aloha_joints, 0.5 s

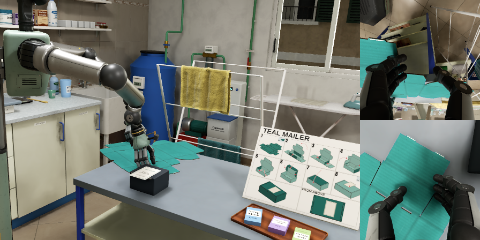R joints 81 49 -112 103 -63 -34 -82, 534 -328 29, 29 -23 -93, -71 -70 -5, 56, tips 0 -38 145, 23 36 146, 0 36 146, -23 38 147. L joints 85 25 -124 73 -30 16 -20, 620 92 13, 8 -42 -90, 97 23 -2, 56, tips 0 37 145, 23 -36 147, 0 -36 147, -23 -36 147. Torso joints 839. Base. Camera -34 -1772 639, 43 87 -25, 90 -43 5
[1.486, 0.432, -2.170, 1.274, -0.528, 0.287, -0.357, 0.44, 0.000, 0.037, 0.145, 0.023, -0.036, 0.147, 0.000, -0.036, 0.147, -0.023, -0.036, 0.147, 1.416, 0.851, -1.954, 1.789, -1.103, -0.592, -1.429, 0.44, 0.000, -0.038, 0.145, 0.023, 0.036, 0.146, 0.000, 0.036, 0.146, -0.023, 0.038, 0.147, 0.839, 0.000, 0.000, 0.000]

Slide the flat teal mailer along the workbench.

[1.463, 0.305, -2.189, 1.043, -0.573, 0.485, -0.567, 0.44, 0.000, 0.038, 0.145, 0.023, -0.036, 0.147, 0.000, -0.036, 0.147, -0.023, -0.036, 0.147, 1.383, 0.823, -1.953, 1.935, -1.292, -0.655, -0.989, 0.44, 0.000, -0.038, 0.145, 0.023, 0.036, 0.146, 0.000, 0.036, 0.146, -0.023, 0.038, 0.148, 0.840, 0.000, 0.000, 0.000]
